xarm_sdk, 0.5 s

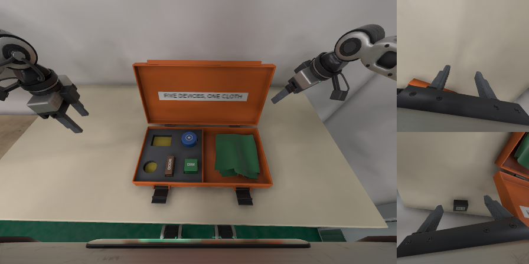R 521 -308 128, 32 19 -93, -50 86 0, 96. L 406 363 123, 0 0 -100, 98 17 0, 59. Base. Head 0 54. Camera 113 0 465, 59 0 -81, 0 -100 0
right.set_servo_cartesian([521.5, -308.4, 128.0, 179.9, 21.5, -149.8])
right.set_gripper_position(740)
left.set_servo_cartesian([406.5, 362.5, 122.8, 180.0, 0.1, 100.0])
left.set_gripper_position(453)
base.move(0.0, 0.0, 0.0)
head.move(0.0, 53.9)

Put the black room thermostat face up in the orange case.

right.set_servo_cartesian([623.2, -279.6, 95.0, 180.1, 31.8, -167.2])
right.set_gripper_position(772)
left.set_servo_cartesian([406.3, 362.8, 122.4, 180.0, 0.1, 100.0])
base.move(-0.1, 0.0, 0.0)
